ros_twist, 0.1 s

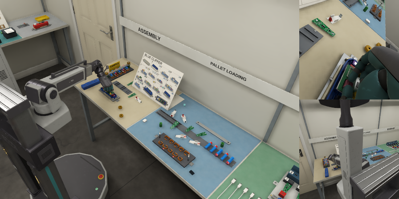R 562 -10 857, 3 -1 -100, -20 -98 0, 0, tips 18 35 104, 19 58 103, 6 35 82, -8 30 74, -18 31 66. Base. Camera -482 -1186 2065, 61 46 -65, 59 -81 -1

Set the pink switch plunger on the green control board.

twist: {linear: {x: 0.000, y: 0.000, z: 0.000}, angular: {x: 0.00, y: 0.00, z: 0.00}}
gripper: {position: 0.000}
thumb: {thumb_x: 0.000, thumb_y: -0.014, thumb_z: -0.001}
index: {index_x: 0.000, index_y: 0.011, index_z: 0.000}
middle: {middle_x: 0.000, middle_y: 0.000, middle_z: 0.000}
ring: {ring_x: 0.000, ring_y: 0.000, ring_z: -0.015}
little: {little_x: -0.003, little_y: -0.005, little_z: -0.011}
cmd_vel: {linear: {x: 0.000, y: 0.000}, angular: {z: 0.00}}
